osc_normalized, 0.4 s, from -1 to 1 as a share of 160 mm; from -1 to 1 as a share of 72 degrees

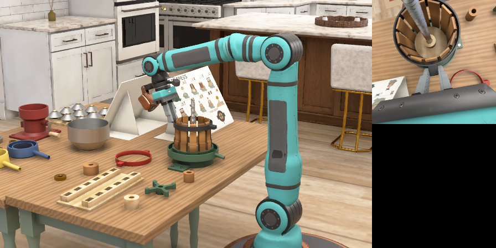R 530 -105 162, -35 6 -94, 16 99 0, 22. Camera -358 1987 798, 35 -89 -28, -93 -37 0

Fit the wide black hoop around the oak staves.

[0.001, 0.006, -0.121, 0.000, 0.000, 0.000, 1.00]
